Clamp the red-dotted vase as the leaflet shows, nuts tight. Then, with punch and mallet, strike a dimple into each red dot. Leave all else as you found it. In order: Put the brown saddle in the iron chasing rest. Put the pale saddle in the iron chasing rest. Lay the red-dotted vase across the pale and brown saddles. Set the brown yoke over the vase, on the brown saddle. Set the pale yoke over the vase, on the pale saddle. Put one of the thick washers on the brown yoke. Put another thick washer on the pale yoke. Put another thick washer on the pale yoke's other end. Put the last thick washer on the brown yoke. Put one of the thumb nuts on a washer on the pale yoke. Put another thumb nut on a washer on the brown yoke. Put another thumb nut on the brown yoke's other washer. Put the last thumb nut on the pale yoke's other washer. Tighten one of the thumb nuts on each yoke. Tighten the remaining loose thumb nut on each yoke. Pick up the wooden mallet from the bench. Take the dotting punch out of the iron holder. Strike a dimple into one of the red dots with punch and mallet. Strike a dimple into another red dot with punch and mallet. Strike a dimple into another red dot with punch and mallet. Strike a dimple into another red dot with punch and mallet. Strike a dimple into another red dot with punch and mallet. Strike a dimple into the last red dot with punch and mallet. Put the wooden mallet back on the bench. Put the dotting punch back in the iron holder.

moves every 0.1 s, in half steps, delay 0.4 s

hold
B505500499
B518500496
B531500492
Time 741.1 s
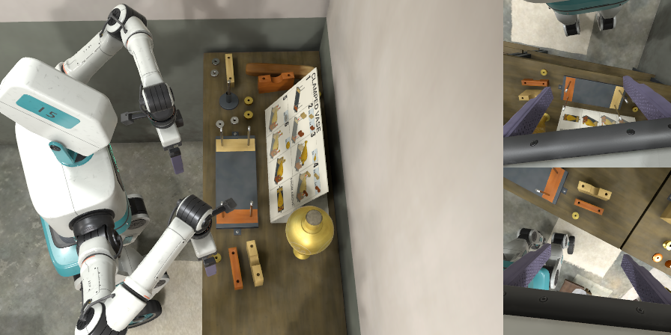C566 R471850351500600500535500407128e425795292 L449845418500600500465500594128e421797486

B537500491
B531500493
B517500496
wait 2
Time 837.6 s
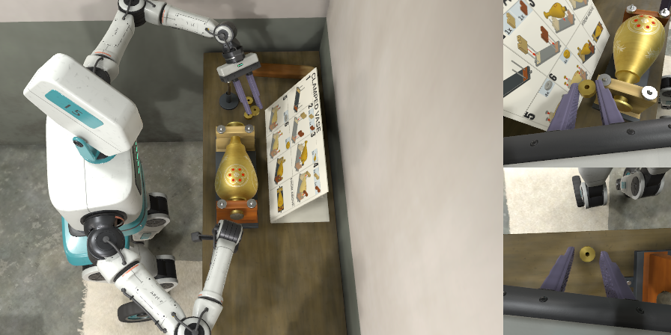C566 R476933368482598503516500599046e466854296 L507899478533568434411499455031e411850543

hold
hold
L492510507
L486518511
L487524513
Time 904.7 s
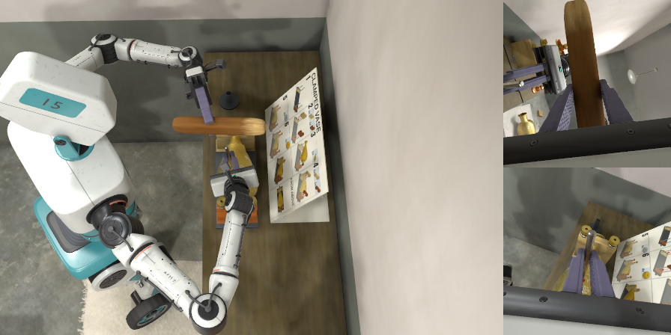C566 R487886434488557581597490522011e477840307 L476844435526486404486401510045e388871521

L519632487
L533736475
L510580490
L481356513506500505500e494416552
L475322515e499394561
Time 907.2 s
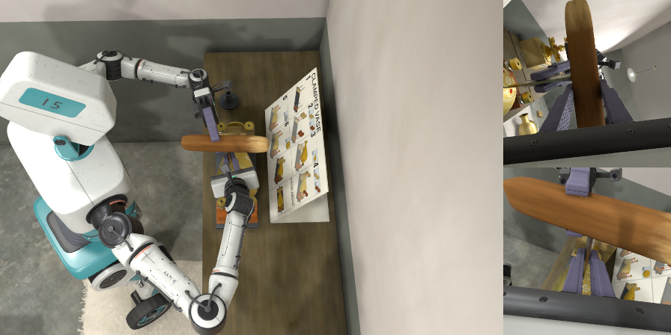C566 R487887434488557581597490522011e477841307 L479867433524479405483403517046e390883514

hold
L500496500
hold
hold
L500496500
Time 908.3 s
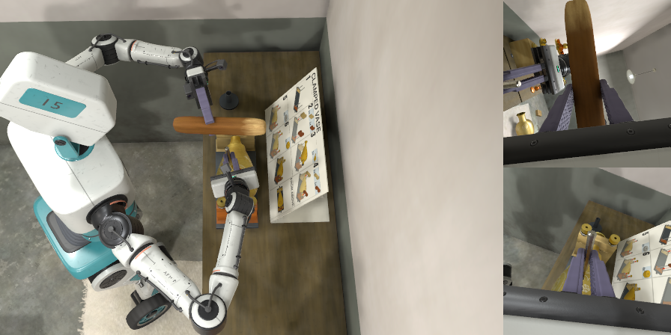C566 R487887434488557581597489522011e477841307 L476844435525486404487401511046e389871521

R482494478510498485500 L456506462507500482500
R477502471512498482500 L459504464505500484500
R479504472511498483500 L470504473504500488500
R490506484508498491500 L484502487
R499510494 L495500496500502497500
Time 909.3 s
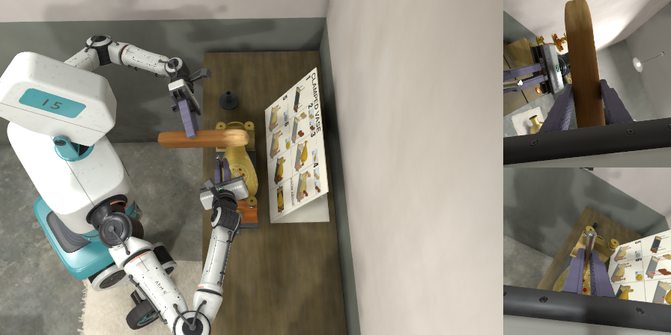C566 R482887428494551586594474522011e467845298 L465846425523487404472404506046e384875522

hold
hold
hold
L500500500
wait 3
L537618496504498501500
L570730493509496502500
L532612495502498501500
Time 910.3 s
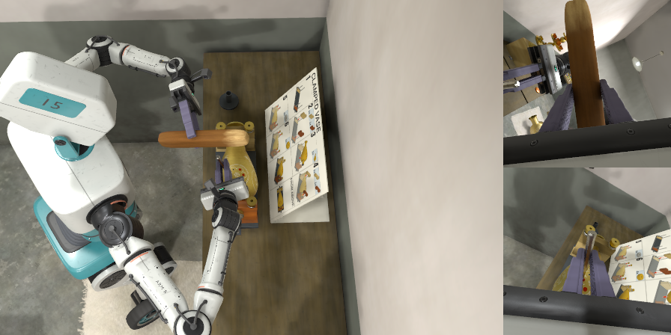C566 R482887428494550586594474522011e467845298 L465846425523487404472404506046e384875522

L470388502500498500500e489444540
L452328505501500506500
L462388500
hold
L502496501
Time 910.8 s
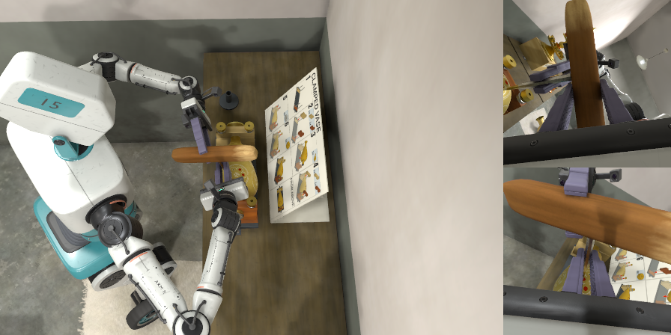C566 R482887428494551586594474522011e467845298 L470860425525488404472404505046e384881518

hold
hold
L535616498504498501500
L569730494509498502500
L532618495502500501500
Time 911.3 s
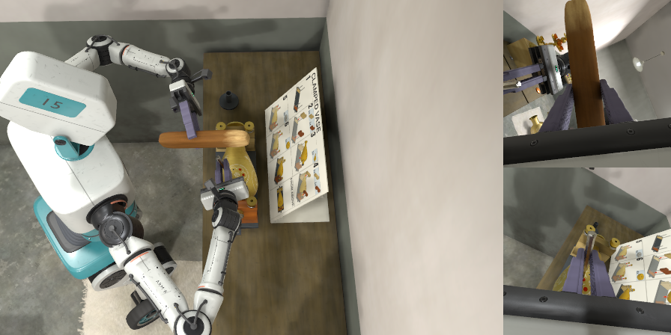C566 R482887428494551586594474522011e467845298 L465846425524487404472404506046e384874522

L470400502500498500500
L452332505502498507500
L462380503498502499500
L487466500
hold
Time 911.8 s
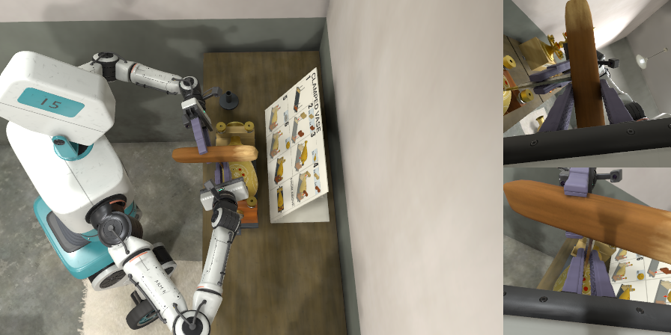C566 R482887428494551586594474522011e467845298 L470862425525488404472404505046e384882518

hold
L535616498503498500500
L569728494509498502500e519584441
L532616495502500501500
L472398503502498501500
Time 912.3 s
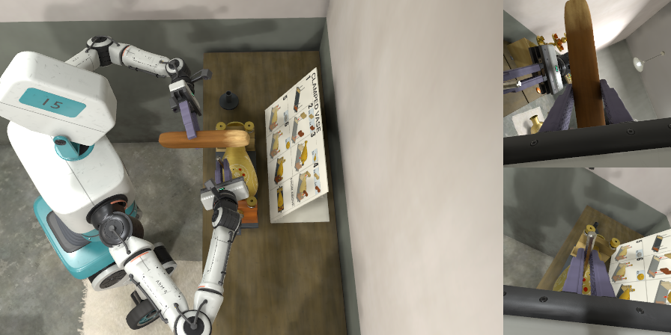C566 R482887428494551586594474522011e467845298 L465847425524488404472404505046e384875522

L454332506502498507500
L460380501
L487466500
L502494501496502499500
hold
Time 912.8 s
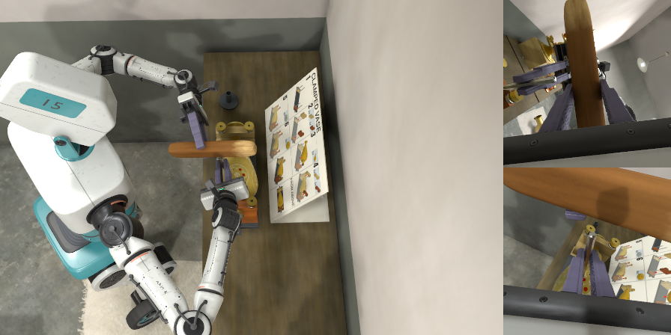C566 R482887428494551586594474522011e467845298 L468855425524488404472404505046e385881518

hold
L535616498504498501500
L568730496509496502500
L532616495502500501500
L472398500500498500500e488450537
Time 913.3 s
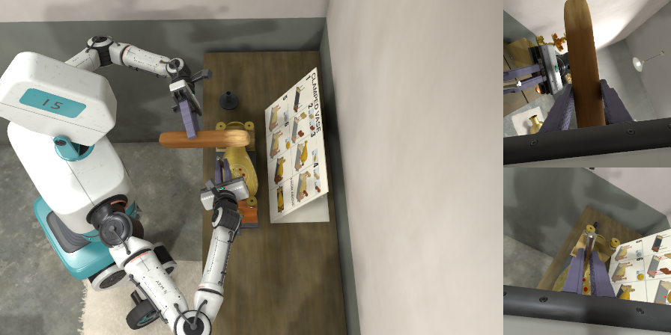C566 R482887428494551586594474522011e467845298 L465846425523487404472404506046e384875522

L452332505501498506500
R500500500 L460380501498502499500
L487466500
hold
hold
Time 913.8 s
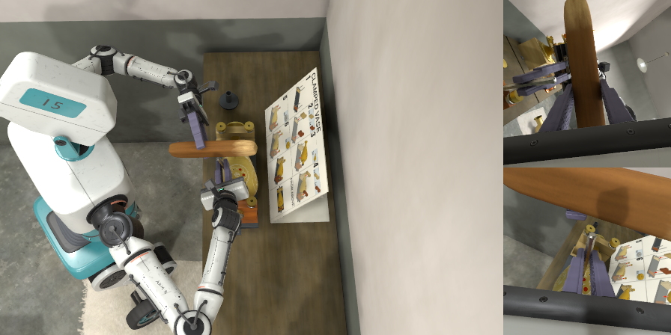C566 R482887428494551586594474522011e467845298 L468855425525488404472404505046e385882518

L535614498504498501500
L569726494509498502500
L534612496502500501500
L470388502499498502500
L454330506501498506500
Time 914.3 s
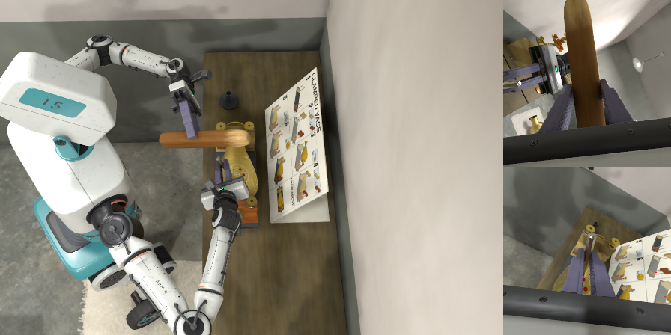C566 R482887428494551586594474522011e467845298 L466848425524488404471404505046e384874522

L462388503500502497500
L489470501
hold
hold
L535622498504498501500
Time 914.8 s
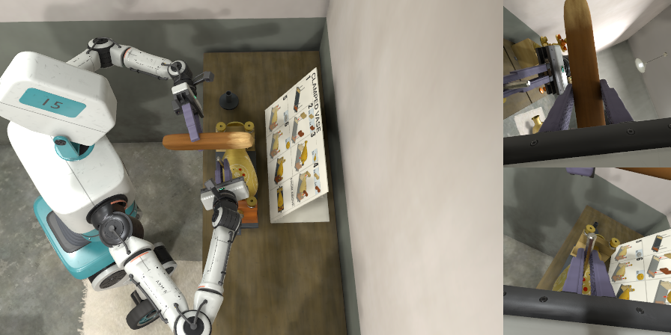C566 R482887428494551586594474522011e467845298 L466847425524489404472404504046e384876521

L566730494509498502500
L527598496502500501500e506536474
L468378502502498501500e488440544
L452328505501500506500e488414560
L463400501e495452529
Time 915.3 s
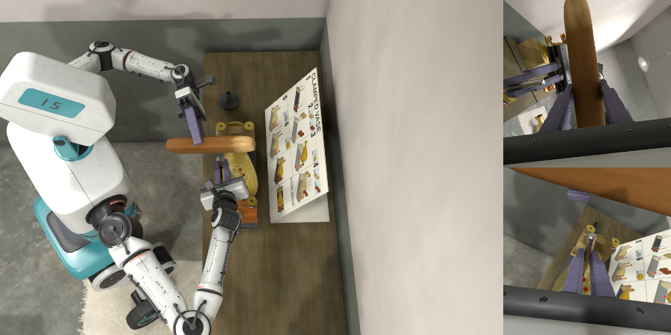C566 R482887428494551586594474522011e467845298 L471864425524491403473404502046e385878520

L492476501
hold
L500500500
L523576498501498498500
L558696495507496501500
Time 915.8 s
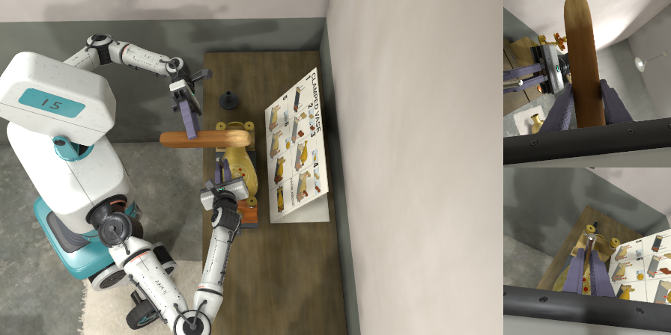C566 R482887428494551586594474522011e467845298 L465846425524489404473404505046e384873522

L545662495
L483446499497500500500
L453336503501500506500
L456352503
L482452501
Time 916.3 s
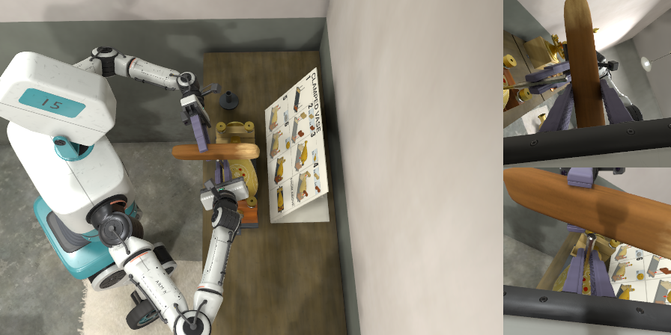C566 R482887428494551586594474522011e467845298 L472869424523488404472404505046e385882517

R502502501500502500500
R500500500
L500498500
L511536499501498498500
R500500500 L545646498506498499500
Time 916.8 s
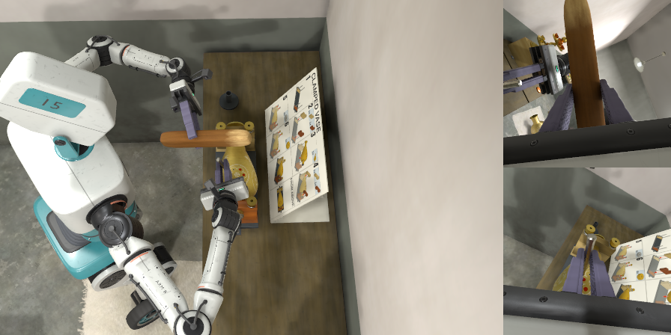C566 R482887428494551586594474521011e467845298 L465846425524488404473404505046e384874522

L561708495506498502500e516576446
L511542496499500502500e502512491
L461360504502498504500e481432552
L452328505499500502500
L470420499
